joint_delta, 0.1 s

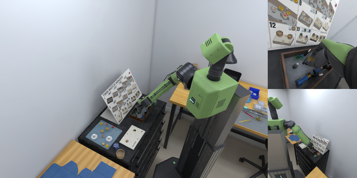R joints -32 40 106 -89 121, 209 -468 928, 0 -4 -100, -23 -97 4, 9, tips 15 31 124, 15 64 126, 7 45 63, -11 43 56. Torso joints 926. Base. Camera 781 519 2147, -35 -67 -66, -90 45 2

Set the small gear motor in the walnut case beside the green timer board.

R500499497503499491t501511497i502487497m500500500r500500500
